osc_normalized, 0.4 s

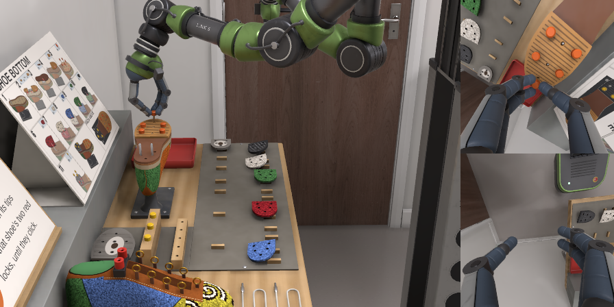R 303 -490 244, 0 0 -100, 3 100 0, 65, tips 0 -41 146, 12 40 146, -12 40 146. L 620 -122 188, -9 -7 -99, 87 49 -12, 4, tips 0 11 145, 12 -11 147, -12 -9 146. Base. Camera 424 1307 710, 0 -91 -41, -100 0 -1

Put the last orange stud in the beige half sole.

[0.000, 0.000, 0.000, 0.000, 0.000, 0.000, -0.02, 0.000, 0.000, 0.000, 0.000, 0.000, 0.000, 0.000, 0.000, 0.000, 0.002, -0.003, -0.010, 0.000, 0.000, 0.000, 1.00, 0.000, 0.000, 0.000, 0.000, 0.000, 0.000, 0.000, 0.000, 0.000, 0.000, 0.000, 0.000]
